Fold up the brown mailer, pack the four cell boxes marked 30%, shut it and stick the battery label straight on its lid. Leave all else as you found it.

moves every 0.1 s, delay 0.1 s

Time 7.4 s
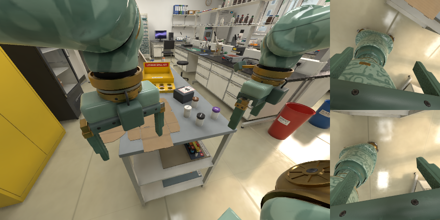C537 R562558316500600501586500550110e604484261 L483554290500600500586500551110e422495251 E470536

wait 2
R501500500500498501500
R501502501500495503500
R502504503500493506500
R503505505500490508500
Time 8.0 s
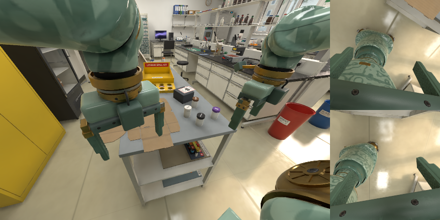C537 R562558316498600501584501553110e606485261 L483554290500600500586500551110e422495251 E470536

R502508506500486510500
R499511506500483511500 L500499499
R497513507501479512500e526539515
R493516508502475513500e526547520
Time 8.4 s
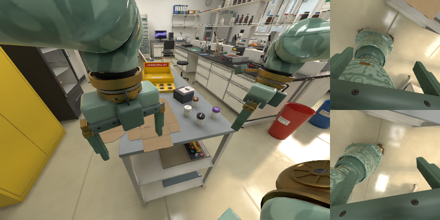C537 R563562319483599498571513569110e616496264 L483554290500600500586500551110e422495251 E470536

R488519509503472514500e522550525
R482521510504469514500e515551532
R475521510506466513500e508551537
R468520509508462513500e499550543
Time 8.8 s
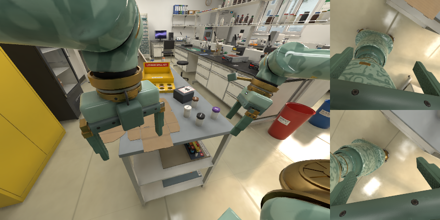C537 R558570323465593491531521593110e626518275 L483554290500600500586500551110e422495251 E470536

R462519509510459512500e490545547
R457517507511457511500e482539551
R454514505513456509500
R452510504515455507500
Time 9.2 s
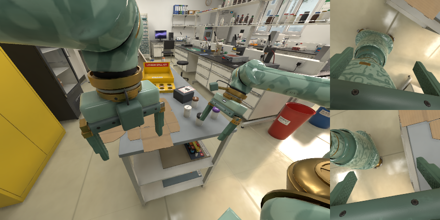C537 R542579327458588478467508594110e622539296 L483554290500600500586500551110e422495251 E470537

R453508502516455506500e460513548
R455505501517455504500e456500543
R458501501518457501500e453493539
R462499500517459499500e453488533
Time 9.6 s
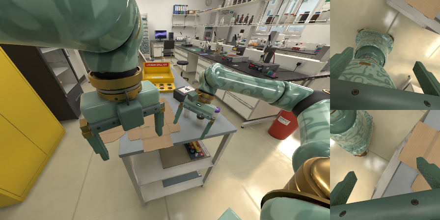C537 R521583329468591473414485550110e604545317 L483554290500600500586500551110e422495251 E470537

R467497500516462498500e455483526
R472496502515466497500e459479519
R477496502514470496500e462480514
R481495502513474495500e468478509
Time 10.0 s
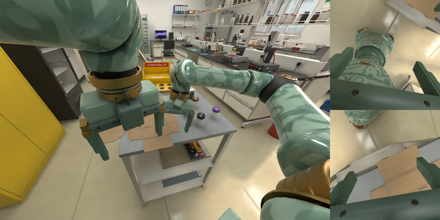C537 R506582329486597482402484489110e584538329 L483554290500600500586500551110e422495251 E470536

R485495503512478495500e473482506
R489495503509483496500e479484503
R493497502506489496500e485490502
R496497501504494498500e490494501
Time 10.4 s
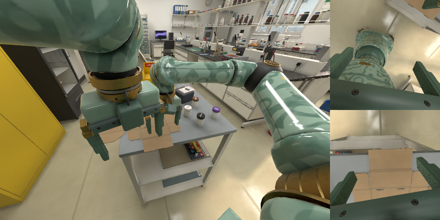C537 R499580331498600496411496454110e572529332 L483554290500600500586500551110e422495251 E470536

Re498498500
hold
R500499500500500500500
hold
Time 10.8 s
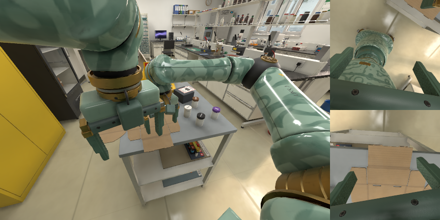C537 R498580331500600500414500449110e569528332 L483554290500600500586500551110e422495251 E470536

R500500499500500500460 L499500500500501500491
R500500499500500500460 L491503498500512500500
R499499499500500500460 L481507496500525500491
R498499499500500500460 L474509496500532500500
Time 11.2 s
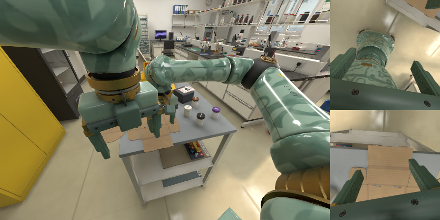C537 R498580331500600500414500449070e569528332 L481554290500600500590500544101e420496251 E470536

R499499499500500500460 L472510497500534500491
R501499499500500500470 L473510496500534500500
L474509496500534501491
L474509496500534501500e477528498
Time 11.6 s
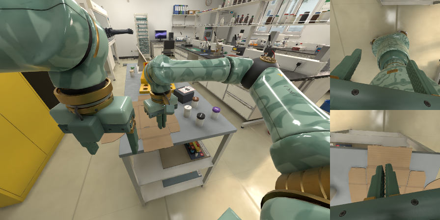C537 R497580331500600500414500449000e569528332 L470559288501600500600499495083e407507251 E470536

L474510496500534500490
L473510496500534500500
L474509496500533501491
L474509496500533501500
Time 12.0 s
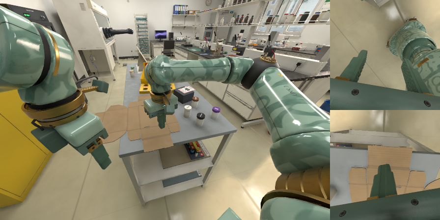C537 R497580331500600500414500449000e569528332 L458563286501600500584499445064e397520249 E470536

R500500500 L474510496500534501491e483529491
L474510496500534501500
L474510496500534500491e485519486
L474509496500534500500e485510482
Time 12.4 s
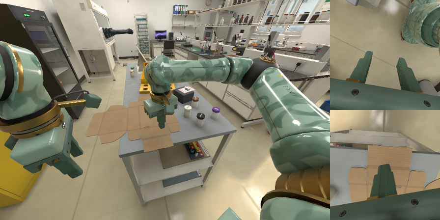C537 R497580331500600500414500449000e569528333 L446568285500600500546500411046e389532244 E470536

L474509496500533501491e487509483
L474509495500534501500e488512483
L474509496500534501491e488511482
L474510496500534501500e489510482
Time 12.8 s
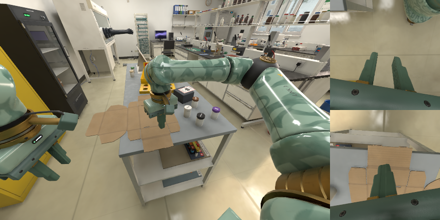C537 R497580331500600500414500449000e569528333 L434572283500600500495500400028e383537236 E470536

L474510496500534500491e490510482
L474509496500534500500e491509482
L474509496500534501490e491510481
L474509496500534501500e493511483
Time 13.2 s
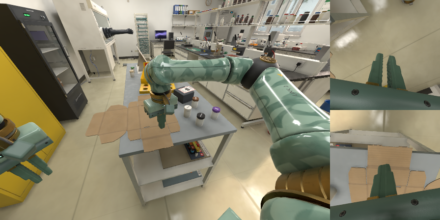C537 R497580331500600500414500449000e569528332 L423577281500600500446500416010e378542228 E470536

L475509496500533500500e494511484
L483506497500523500500e496507489
hold
hold
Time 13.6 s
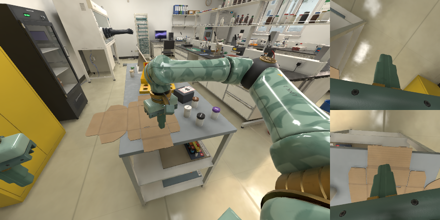C537 R497580331500600500414500449000e569528333 L413580280500600500415500448000e376546221 E470536

hold
hold
hold
hold
R501499499
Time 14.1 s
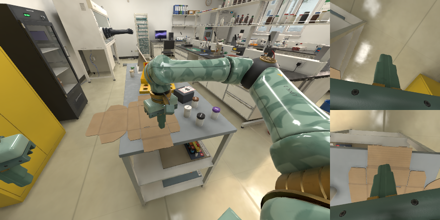C537 R497580331500600500414500449000e569528333 L412580280500600500414500449000e376546221 E470536

hold
R500499499
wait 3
B501503497
B502507493
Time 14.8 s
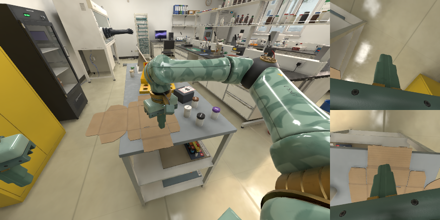C537 R497580331500600500414500449000e569528333 L412580280500600500414500449000e376546221 E470536

B504512488
B505516484
B506520480
B508523476
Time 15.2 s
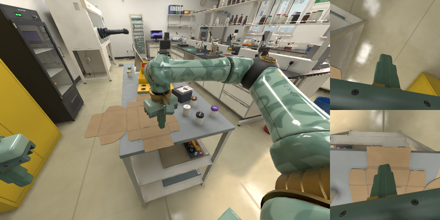C537 R497580331500600500414500449000e569528333 L412580280500600500414500449000e377546221 E470536

B509527473
B511531469
B512535465
B513539461
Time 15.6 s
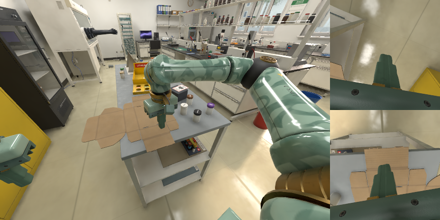C537 R497580331500600500414500449000e569528334 L412580280500600500414500449000e377546220 E470536

B515542457
B516545454
B517548452
B518551449
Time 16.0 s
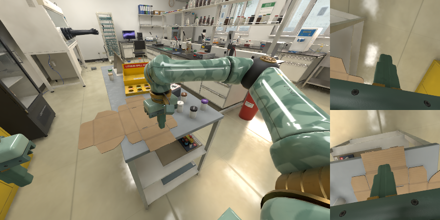C537 R497580331500600500414500449000e569528334 L412580280500600500414500449000e378546219 E470536

B519553446
B521556442
B522558440
B522561439
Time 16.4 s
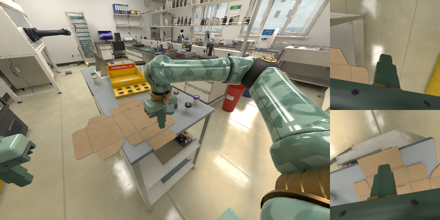C537 R497580331500600500414500449000e569528335 L412580280500600500414500449000e379546219 E470536

B523563437
B524564434
B524565433
B525567432
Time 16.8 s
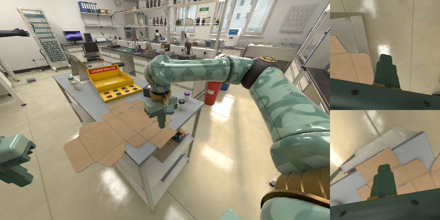C537 R497580331500600500414500449000e570528335 L412580280500600500414500449000e379546219 E470536

B526568431
B526569430
L500500500 B526569429
B527569429
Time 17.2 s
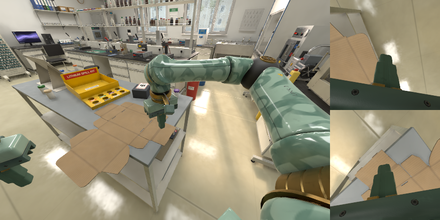C537 R497580331500600500414500449000e569528335 L412580280500600500414500449000e379546219 E470536

B526569430
B526570429
B526568430
B526567431
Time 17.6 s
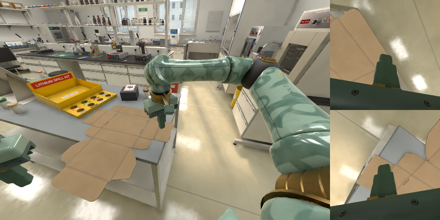C537 R497580331500600500414500449000e570528335 L412580280500600500414500449000e379546219 E470536

B525567432
B525566433
B524564435
B523563436
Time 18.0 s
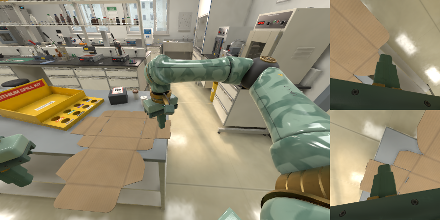C537 R497579331500600500414500449000e570528335 L412580280500600500414500449000e379546219 E470536

B522561437
B522558440
B521557442
B520554445
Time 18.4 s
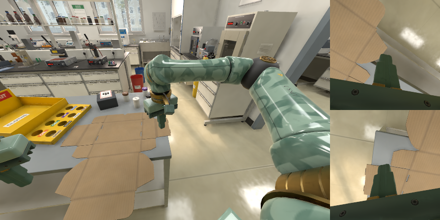C537 R497580331500600500414500449000e569528335 L412580280500600500414500449000e378546219 E470536

B518551449
B517549451
B516545454
B515542458
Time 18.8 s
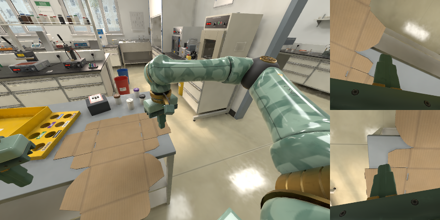C537 R497580331500600500414500449000e569528334 L412580280500600500414500449000e378546220 E470536

B513539461
B512535464
B511532468
B509528472
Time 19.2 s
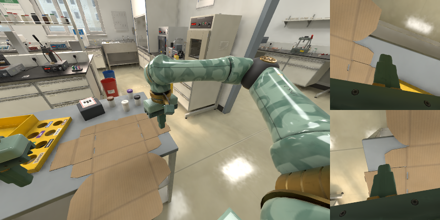C537 R497580331500600500414500449000e569528334 L412580280500600500414500449000e377546220 E470536

B508524476
B507520479
B505516484
B504512488
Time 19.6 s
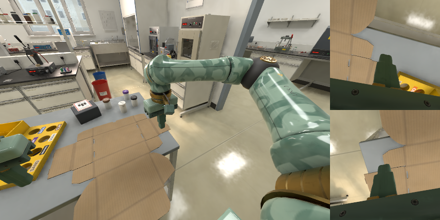C537 R497580331500600500414500449000e569528333 L413580280500600500414500449000e377546221 E470536

B503508492
hold
hold
hold
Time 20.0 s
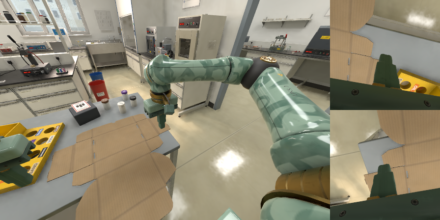C537 R497580331500600500414500449000e569528332 L413580280500600500414500449000e376546221 E470536

hold
hold
E504500
E524502
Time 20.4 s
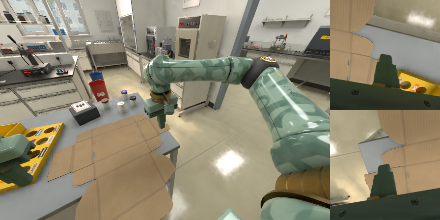C537 R497580331500600500414500449000e569528332 L413580280500600500414500449000e376546221 E470536

E555504
E587506
E607507
E608507
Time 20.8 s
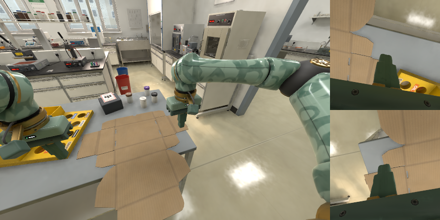C538 R523579329500600500404500472000e593527312 L428580300500600500404500472000e378546253 E484538

E590506
E557504
hold
hold
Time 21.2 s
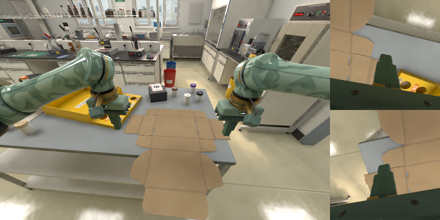C539 R557579314500600500400500508000e616527274 L458580322500600500400500508000e394545295 E505539

hold
hold
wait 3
B503500500
B507499500
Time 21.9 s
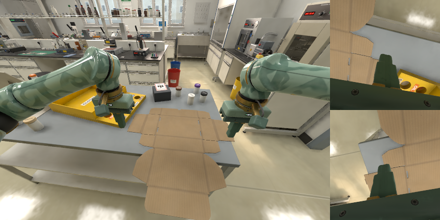C539 R559579313500600500401500510000e617527272 L460579322500600500400500510000e395545297 E506539

B512498499
B516497499
B519497499
B520497500
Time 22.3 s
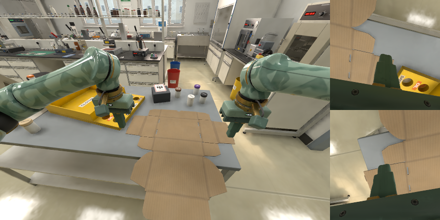C539 R559579313500600500401500510000e617527272 L460579322500600500400500510000e395545297 E506539

B520497500
B518497499
B514498499
B510499500
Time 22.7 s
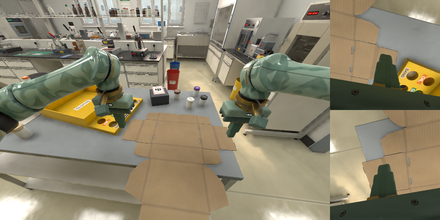C539 R559579313500600500401500510000e617527272 L460580322500600500400500510000e395545297 E506539

B505499500
hold
hold
hold
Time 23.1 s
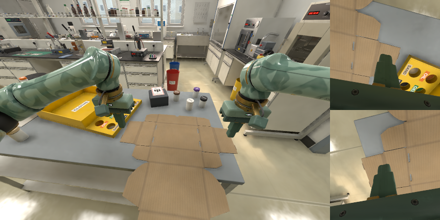C539 R559579313500600500401500510000e617527272 L460580322500600500400500510000e395545297 E506539

hold
hold
hold
R501502499 L500502499
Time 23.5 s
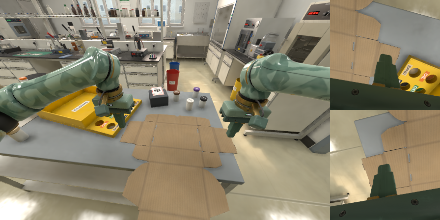C539 R559579313500600500401500510000e617527272 L460579322500600500400500510000e395545297 E506539

R504519496 L501518498
R507536493 L503535497
R509543492 L503542497
R508541492 L503539497501501500500
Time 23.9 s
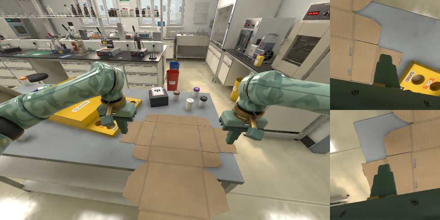C539 R561590311500600500401500510000e619532271 L461590322500600499401500510000e395551297 E506539

R504524495 L502523498
R502507498
R500500499501500500500 L500500499
R500499499
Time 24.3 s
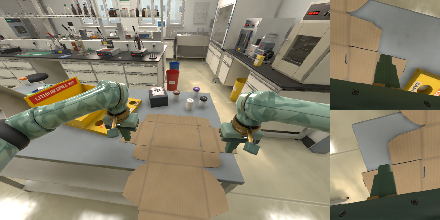C539 R563599310500600500401500511000e621539269 L461599321500600500401500511000e396559295 E506539

hold
hold
hold
R500511501 L499513498
R500523502 L498527498
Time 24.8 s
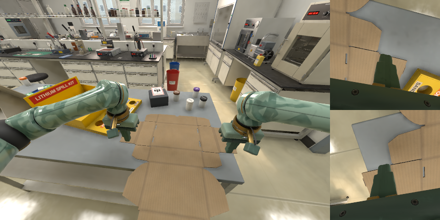C539 R563599310500600501401500511000e621539269 L461599321500600501401500511000e396560295 E506539

R499527501 L499532498
R499525500 L500529499e501525491
R500518499 L500521499
R500511499 L499512499
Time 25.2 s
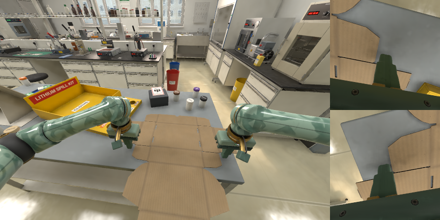C539 R563610310501600500401501511000e621545270 L461613320500600500401500511000e396569292 E506539

R500507499 L499506500
R500505499 L500505500
hold
hold
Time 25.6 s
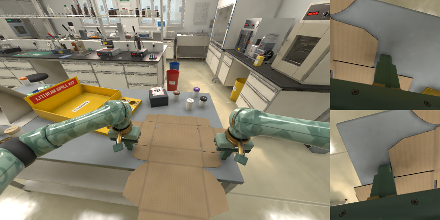C539 R563613311501600501401500511000e621547270 L461615321500600501401500511000e396572291 E506539

R499500500 L501501500
R498499500 L502500499
L502499499
hold
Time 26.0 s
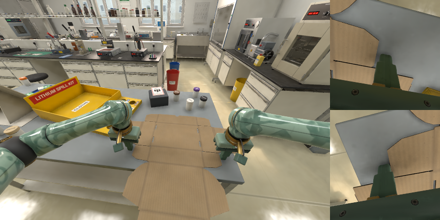C539 R562613310501600500401501511000e620547270 L461615320500600500401500511000e396572291 E506539

hold
hold
R499499500
R497499500 L502499500
R496499500 L505499499
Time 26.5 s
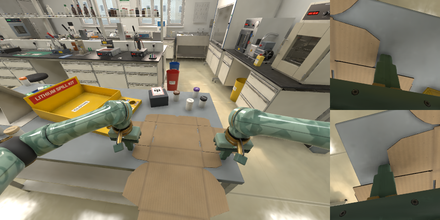C539 R562613310500600500401500511000e620547270 L461615320500600500401500511000e396572291 E506539

R495500500 L506500499
R500500500 L500499500
hold
L500500499
